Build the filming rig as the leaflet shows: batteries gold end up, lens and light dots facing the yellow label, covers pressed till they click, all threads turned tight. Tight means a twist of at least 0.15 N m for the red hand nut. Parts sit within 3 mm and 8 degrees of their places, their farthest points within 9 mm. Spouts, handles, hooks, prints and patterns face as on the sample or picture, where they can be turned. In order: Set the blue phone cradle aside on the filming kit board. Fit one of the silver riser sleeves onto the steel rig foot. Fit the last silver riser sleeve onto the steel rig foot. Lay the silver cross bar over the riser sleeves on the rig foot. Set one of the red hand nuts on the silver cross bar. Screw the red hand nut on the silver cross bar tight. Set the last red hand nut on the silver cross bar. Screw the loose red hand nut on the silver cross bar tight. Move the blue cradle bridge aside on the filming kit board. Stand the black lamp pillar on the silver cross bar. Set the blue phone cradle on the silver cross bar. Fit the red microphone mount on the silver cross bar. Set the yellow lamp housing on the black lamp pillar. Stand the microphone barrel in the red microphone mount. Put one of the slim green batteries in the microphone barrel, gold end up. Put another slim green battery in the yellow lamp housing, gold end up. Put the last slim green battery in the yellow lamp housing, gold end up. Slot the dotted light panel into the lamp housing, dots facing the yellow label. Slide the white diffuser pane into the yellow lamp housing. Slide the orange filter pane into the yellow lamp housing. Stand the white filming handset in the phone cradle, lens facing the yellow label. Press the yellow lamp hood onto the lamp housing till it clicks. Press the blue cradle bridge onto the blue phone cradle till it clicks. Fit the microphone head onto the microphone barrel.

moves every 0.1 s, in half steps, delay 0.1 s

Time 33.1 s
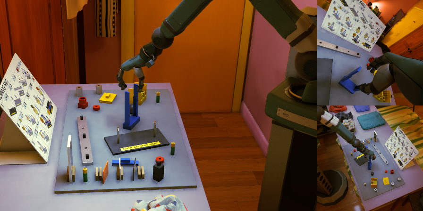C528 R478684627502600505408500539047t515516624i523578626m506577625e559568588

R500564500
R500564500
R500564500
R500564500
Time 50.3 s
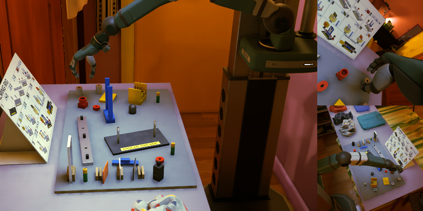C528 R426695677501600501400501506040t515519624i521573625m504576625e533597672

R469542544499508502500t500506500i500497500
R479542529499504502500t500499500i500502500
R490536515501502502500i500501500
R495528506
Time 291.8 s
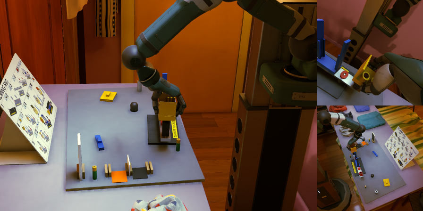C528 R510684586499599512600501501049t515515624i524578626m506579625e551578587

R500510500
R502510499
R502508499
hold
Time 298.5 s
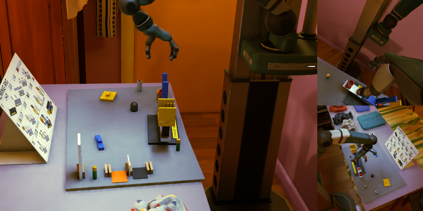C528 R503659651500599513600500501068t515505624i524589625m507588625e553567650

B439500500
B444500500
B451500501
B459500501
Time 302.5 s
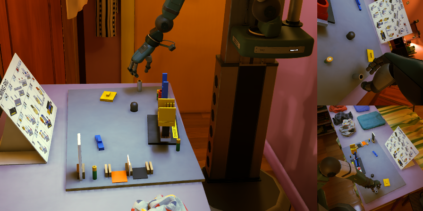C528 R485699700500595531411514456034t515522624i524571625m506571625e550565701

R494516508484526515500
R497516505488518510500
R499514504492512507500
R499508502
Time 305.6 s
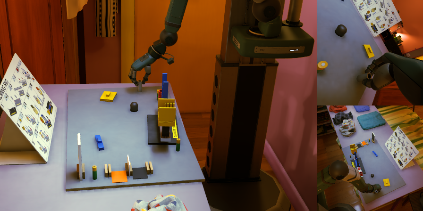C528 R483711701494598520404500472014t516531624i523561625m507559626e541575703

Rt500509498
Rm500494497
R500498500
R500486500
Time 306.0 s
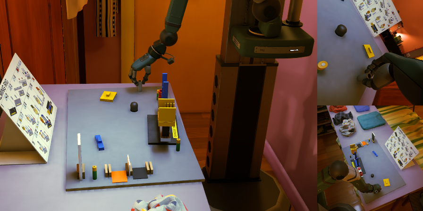C528 R483711701494598520404500472013t516531624i524561625m506559626e541575703

R503470495
R512460478500496500500
R522458456500490500500
R531456437500484500500
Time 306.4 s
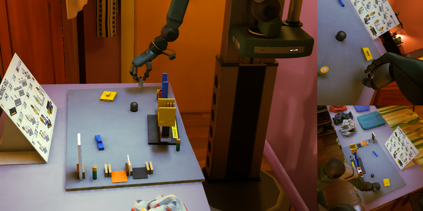C528 R485704698494598519405500470013t516531624i524561625m506559625e545570702

R538454424500482500500t500510497
R540454417500480500500t500511497m500494498
R540454415499480498500t500513496i499495498m500493497
R540454415499478498500
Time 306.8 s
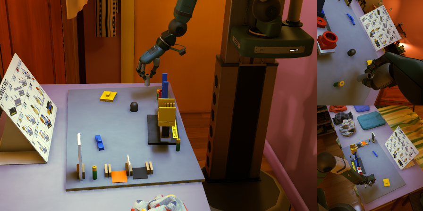C528 R493694682491598518410500457013t516532624i524561625m506559626e554562695

R540452417500478500500
R540454417500478500500
R537456420500480500500m499492496
R535462427499482498500
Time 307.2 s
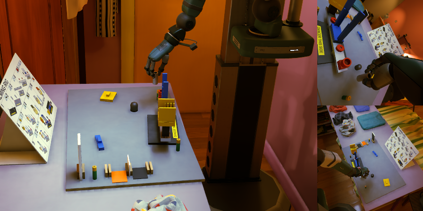C528 R501684666488598517418500443013t516532624i524561625m507559626e565554690

R529470437499484498500
R525490449500488500500
R518510461498490501500
R510522478
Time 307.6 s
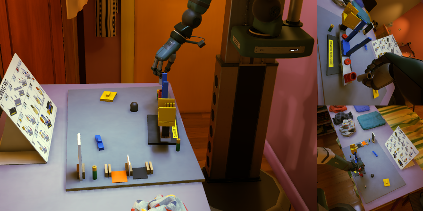C528 R507680654486598516424500435013t516532624i524561625m506558625e572551687

R504522491
R501514498
hold
hold
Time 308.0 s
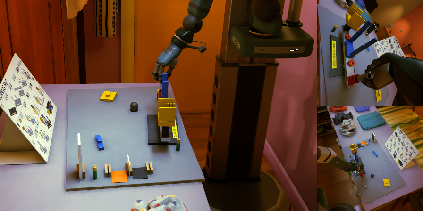C528 R507684652486598515425500434013t516532624i524561625m506558625e570553684

hold
R500500500
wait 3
R498504501499504498500
R498506501497506497500
R498506501496508495500
R498506501497506497500
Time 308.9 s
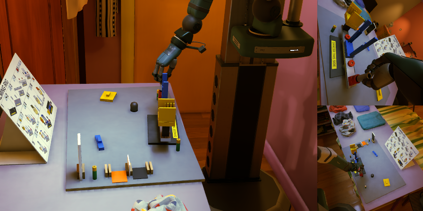C528 R507685652488598514424500435013t516532624i524561625m506558625e569554684

R500506500
R500508500
R500508500
R500508500
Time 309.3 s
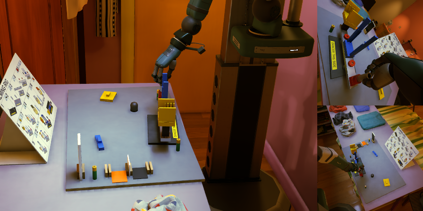C528 R507686652490599513422500437013t516532624i524561625m506558625e568555683

R501510502
R501510502
hold
R502506499
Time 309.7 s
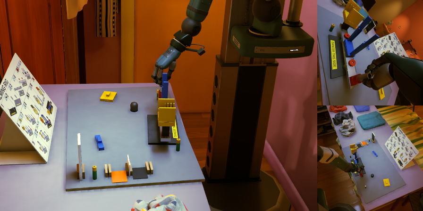C528 R507687652489599513422500437012t515532624i524560625m506558625e567555683

hold
hold
R500510500t500517495i498493498m500491497
R500514500
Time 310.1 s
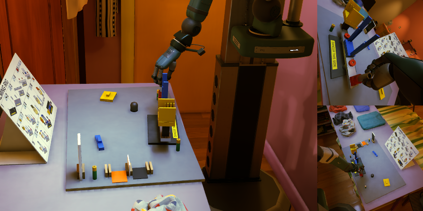C528 R507687652489599513422500437012t515532624i524560625m506558625e567555683

R500518500t500518494i498492497m500491496
R502520501
R502520501
R502522499
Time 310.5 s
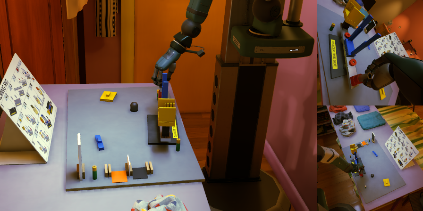C528 R507689652489599513422500437012t514532624i523560625m507558625e565556682

R502522499
R502520501
R501516502t503518494i499493498
hold
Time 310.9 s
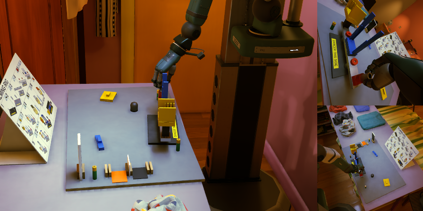C528 R507691652489599513422500437012t513532624i523560624m507558625e564558681

hold
R502512499
hold
hold
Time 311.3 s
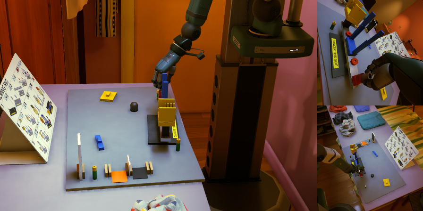C528 R507691652489599513422500437012t514532624i524559624m507558625e564558681

R502506501
R502500501
Rt504518494
R500502500
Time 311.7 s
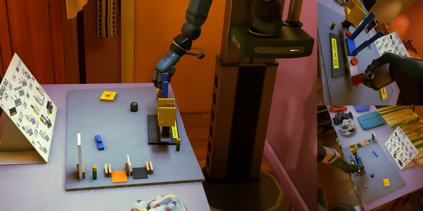C528 R507691652489599513422500437012t514532624i524560625m507558625e564558681

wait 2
Rt502509498i499496499m499495498
Rt499500500i500500501m500499500
Rt500498500i500502500m500502500
Rt500496500i500504500m501504500
Rt501490500i500511500m500514500
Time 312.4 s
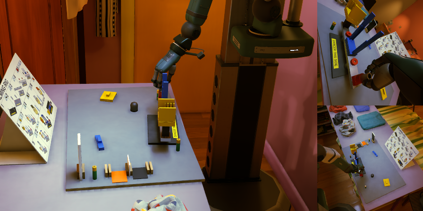C528 R507691652490599513422500437016t514529624i524561625m507560625e564558681

Rt501490500i500512500m500515500
Rt501494500i500508500m499511500
Rm500503500
Rt500501500m500499500
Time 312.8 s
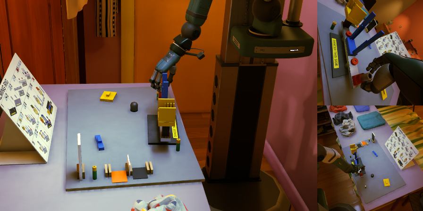C528 R507691652490599513422500437037t515521624i524573625m507573625e564558681

hold
R500498500
hold
R500492500
R500482500
R502472501
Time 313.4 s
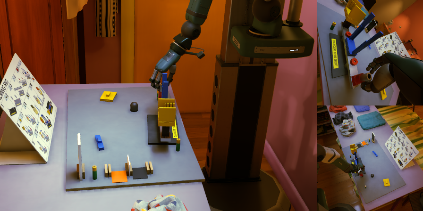C528 R507690652490599513422500437036t515521624i524573625m507573625e564557682

R502468501
R500472500
hold
hold
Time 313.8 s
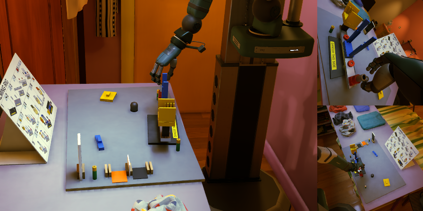C528 R507684652490599513422500437036t515521624i524573625m507573625e569554684

hold
Rt500499500i500501501m500499500
Rt500492501i498510502m499492496
Rt500480502i496521502m498479479
Rt500472500i495528499m499473460
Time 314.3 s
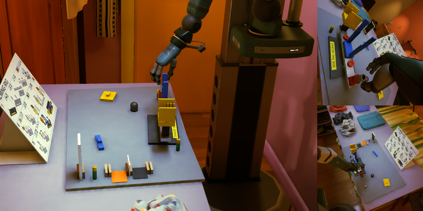C528 R507684652490599513422500437038t515520625i524575626m506571624e569553684

Rt500474497i494523496m501480456
Ri494513496m501492471
Ri496505498m501498490
Rm500500496
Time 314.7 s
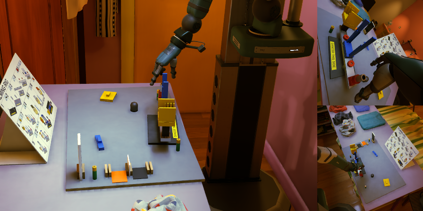C528 R507684652490599513422500437068t515491624i517604624m506543578e569553684

hold
Rt500508502i500492502
R510498497501496502500t500517502i500483502
R523498493503490503500t500516501i500484501
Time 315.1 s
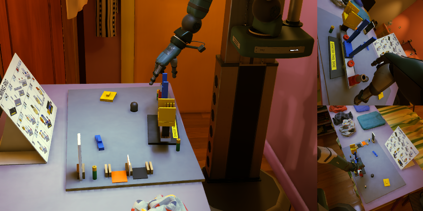C528 R507684652489599513422500437066t515491624i515601625m506543575e569553684

R538496487506482507500t500512500i500488500
R551496483507476508500t500509500i500490500
R560496476509472510500t500513500i500488500
R562498471509468510500t500512500i500488500
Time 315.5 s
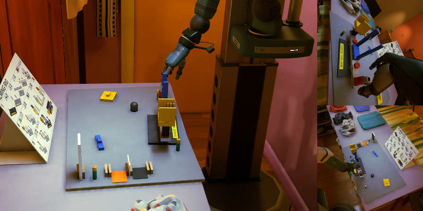C528 R516683649482597516432499427041t515508625i515584626m506543575e573552683

R558502462509466510500t500510500i500488500
R550506452507466510500t500509500i500495500
R537516435505466511500t500508500i500494500
R526524417505466511500t500501499i500495499
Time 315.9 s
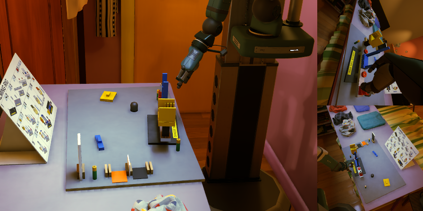C528 R527684641470594516453500412022t515521625i515572626m506543574e578551680

R514530404503468510500t500502500i500497500
R507534398503470510500t500505499i500495499m500500499
R505536396503472510500t501502500i499500500m500501500
R505536396501474510500t501505499i501494499m500500499
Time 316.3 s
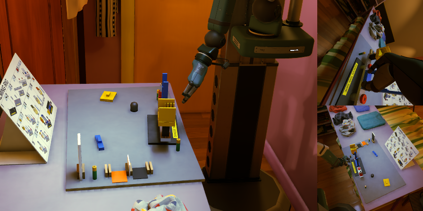C528 R528690621460591511475500403015t515525624i515567625m506543574e575557668

R503536397500476508500t500499500i500501500m500500501
R497536399500478508500
R490534409500484506500
R483530422499490504500
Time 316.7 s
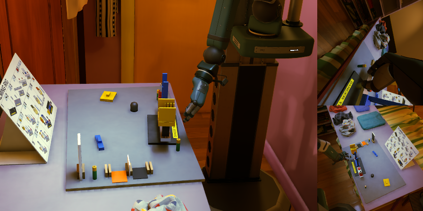C528 R527698599453588504492501400015t515526624i516567625m506543574e572567655

R481524437499494502500
R481520449499496502500
R485514463
R489510476
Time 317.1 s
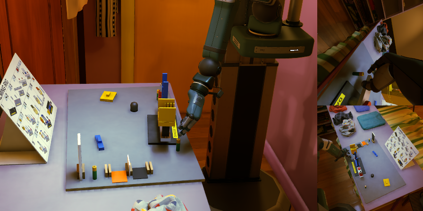C528 R523703587451587502496500400015t515525624i516568625m506543575e570576648

R494506487
hold
R501500498500500500500
R500498500
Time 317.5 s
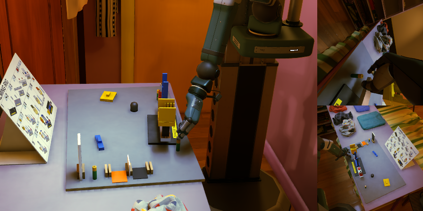C528 R521704584451587502496500400015t515525624i516568625m506543575e569579646

hold
hold
hold
R502514499
R502528499
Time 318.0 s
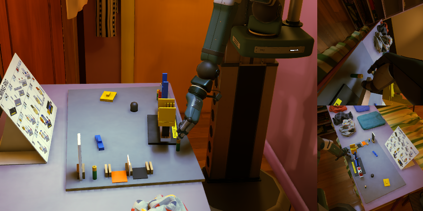C528 R521704584451587502496500400015t515525624i516568625m506543575e569579646

R499530498
R500524500
R501514502
hold
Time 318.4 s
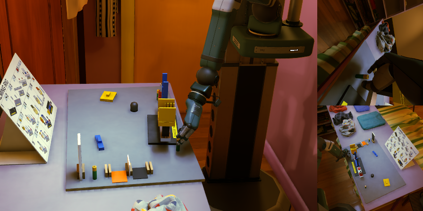C528 R522710584451587502496500400015t515525624i516568625m506543575e567583644

hold
Rt500504500i500497500
hold
Ri500496500
Rt500503500i500496500
Rt500503500i500496500
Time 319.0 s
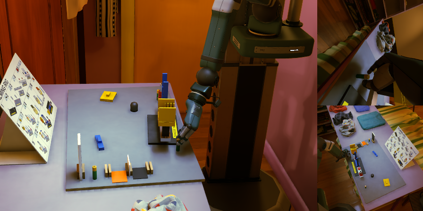C528 R522710584451587502496500400011t515529624i516565625m506543575e567583644

Rt500503500i500496500
Rt500503500i500496500
Rt500503500i500496500
Rt499503500i500496500
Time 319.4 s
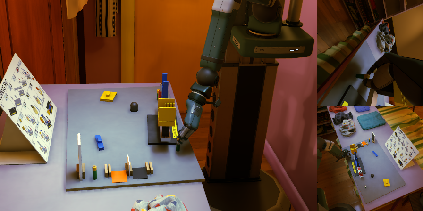C528 R522710584451587502496500400005t516532624i516561625m506543575e567583644

Rt499498500i500495500
Rt500502499i500497499m500500499
Rt501507498i501494498m500500497
Rt502512497i502493497
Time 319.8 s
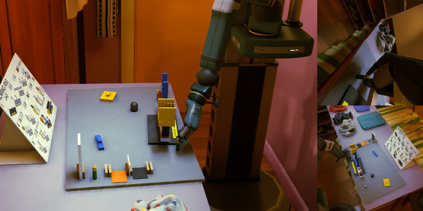C528 R522710584451587502496500400004t515531624i516557626m506543574e567583644

Ri501493497m500500497
Ri501491497m500500497
Rm500500497
Rm500500497
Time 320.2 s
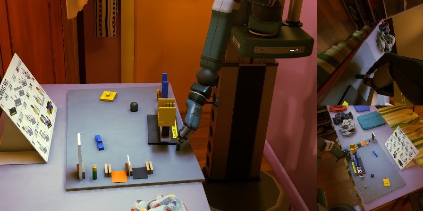C528 R522710584451587502496500400001t516534624i516558625m506544571e567583644

R500498500m500500497
R501482502
R504466507m500500497
R516454527
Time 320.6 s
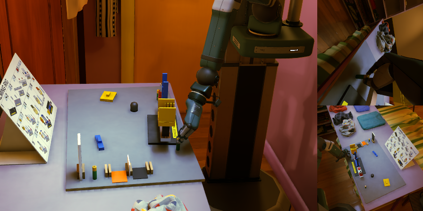C528 R522709584451587502496500400001t516534624i516557625m506544568e568582644

R526448547500502500500m500500497
R525444570500504500500
R515444585500508500500
R502446593500512500500m500501498
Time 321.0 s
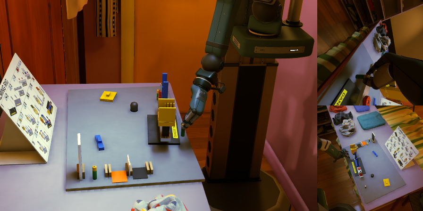C528 R526698594451587502495500400002t516534624i516557625m506544565e572571651

R493450596502514499500
R487452598502516499500
R485452598502518499500
R483452599502520499500
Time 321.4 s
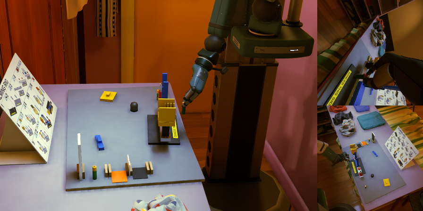C528 R526687614451587507485500401002t516534624i516557625m506545563e575558665

R481452597500520500500
R470456596500522500500
R458464592502524499500
R446476580502524499500
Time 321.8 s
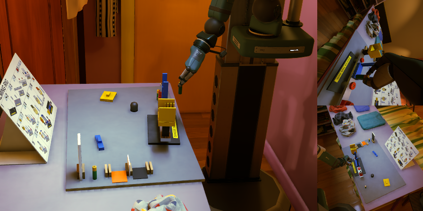C528 R523677634453587514471499404002t516534624i516557625m506545563e581549679

R440486566502522499500
R442494552500518500500
R452500541501514502500
R469508528501508502500
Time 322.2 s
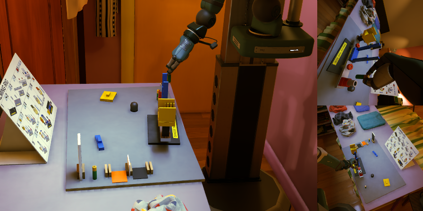C528 R512674648456588521456500410002t516534624i516557625m506545563e580548686

R484516515502504499500
R493512506
hold
R501500502
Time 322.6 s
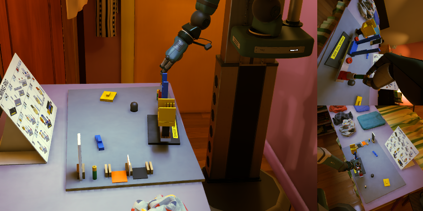C528 R508676651457587523453501412002t516534624i516557625m506545563e576549686

hold
hold
hold
R500502500498502501500
R498504501497502503500
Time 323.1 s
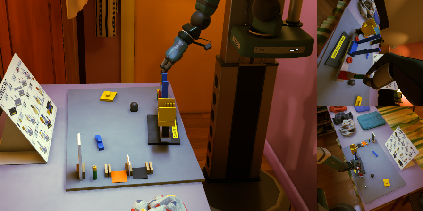C528 R508676652457587523453501412002t516534624i516557625m506545563e576550686

R498506499
R499506498498502501500
R500508500
R500510500
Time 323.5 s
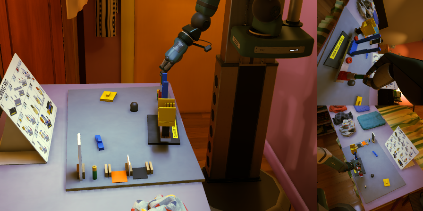C528 R507677651456587522452498412002t516534624i516557625m506545563e575550685

R500512500
R500510500
R500510500
R500510500
